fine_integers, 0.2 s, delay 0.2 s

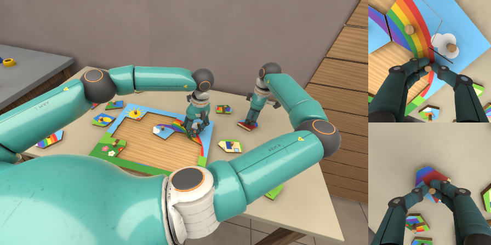R 555 -488 787, -1 0 -100, -94 33 1, 4, tips 0 -10 146, 12 9 147, -12 12 147. L 446 -248 798, -1 0 -100, 44 -90 0, 3, tips 0 12 145, 12 -9 146, -12 -8 147. Base. Camera -40 -210 1325, 71 1 -70, 7 -100 6
55475,-48830,78690,18186,-25552,-82,364,0,-990,14561,1151,947,14656,-1152,1222,14675,44579,-24810,79760,30596,7083,-187,342,0,1198,14518,1151,-876,14635,-1152,-833,14667,0,0,0

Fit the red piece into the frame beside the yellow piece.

55482,-48833,79603,18186,-25550,-84,136,0,-874,14526,1151,813,14611,-1151,1106,14640,44661,-24730,79979,30606,7093,-174,3666,0,2762,14492,1151,-2722,14609,-1152,-2725,14634,-6,-18,0
